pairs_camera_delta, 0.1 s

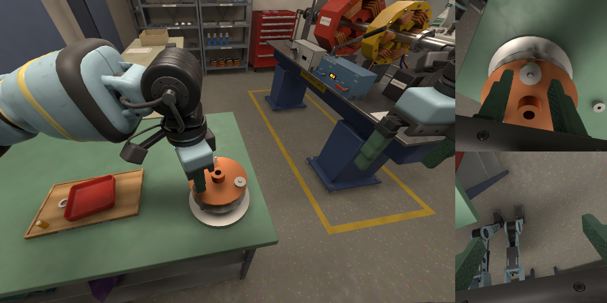R 292 16 292, 0 71 70, 100 -2 2, 110. L -68 59 368, 0 72 70, -46 -62 64, 40. Base. Camera 449, 0 -71 -70

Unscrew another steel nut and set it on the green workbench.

R: position x=+0 y=+0 z=+0 | L: position x=+1 y=+12 z=+11 rotation rx=+0.0 ry=+3.2 rz=+3.2 | base forward=+0 left=+0 turn_left=+0.0
